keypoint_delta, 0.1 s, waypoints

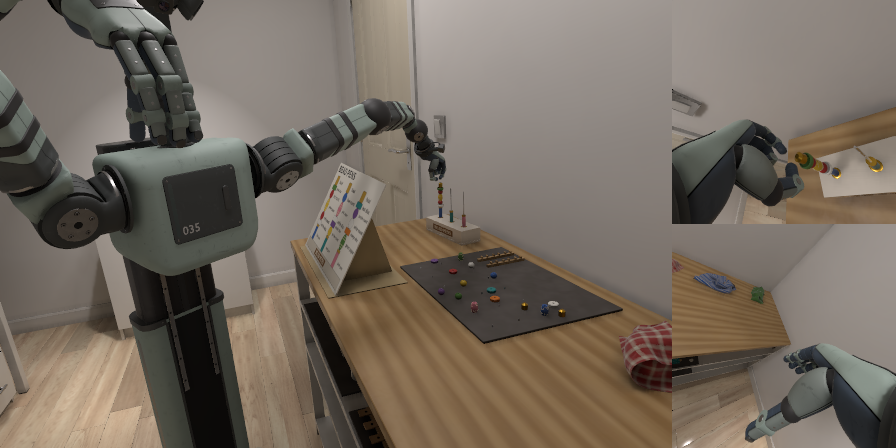R -148 16 373, 0 100 0, 70 0 -71, 81, tips 13 -10 103, 18 89 104, 3 90 105, -11 90 102. L 310 308 1443, 1 100 0, -66 0 -75, 8, tips 15 -25 91, 15 -54 92, 5 -36 62, -8 -34 55. Base. Camera 482, -3 28 96, 100 9 0

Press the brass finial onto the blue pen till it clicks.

R500500499499500501499500501 L500501500504501502498501495t499496500i500504500m500500500r500500500 B500500500
